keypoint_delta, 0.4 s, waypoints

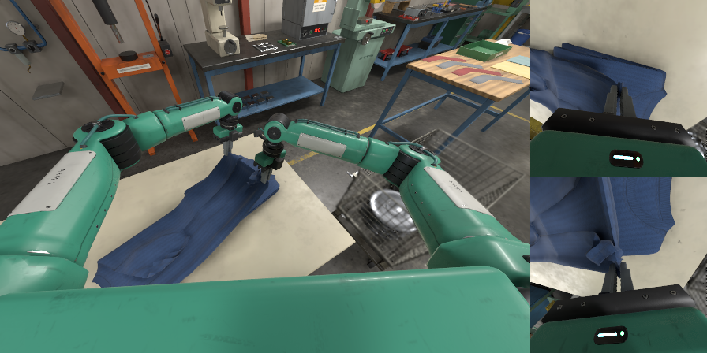R 1 529 405, -17 97 -18, 68 25 69, 7. L -163 537 557, -17 97 -19, 68 25 69, 7. Base. Head -3 52. Camera 1470, 0 79 62, 100 0 0

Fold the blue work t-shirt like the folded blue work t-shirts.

R520550521504500504498498498 L521549520497499498503502505 B500500500 E500500
